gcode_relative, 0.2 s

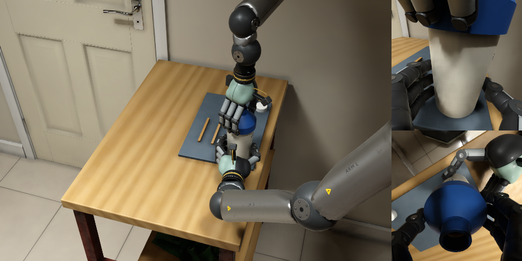R 488 -136 149, 1 0 -100, 41 91 0, 84, tips 0 -52 144, 23 43 146, 0 49 146, -23 43 146. L 487 -126 55, 14 -99 -9, -99 -14 1, 68, tips 0 45 145, 23 -41 147, 0 -40 146, -23 -39 146. Base. Camera 280 896 1019, 24 -72 -66, -95 -31 -1

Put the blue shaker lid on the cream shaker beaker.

T1 G91 G1 X0.7 Y-0.6 Z-0.1 A-0.1 B-0.3 C-23.2 S69.0
T2 G91 G1 X0.0 Y0.0 Z0.0 A0.0 B0.0 C0.0 S53.1
